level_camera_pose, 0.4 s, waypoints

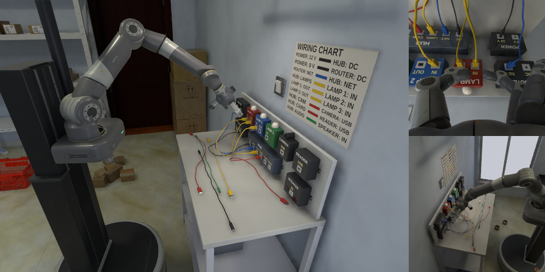R 188 454 1186, 60 78 17, -23 -3 97, 23, tips 0 -24 158, 30 123 158, 0 22 160, -30 125 157. Camera 671, 0 45 89, 100 1 0
R547614546560578517477497597023t500500500i500500500m500500500r500500500

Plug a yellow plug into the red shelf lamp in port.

R545611546550584519474493596022i500502498
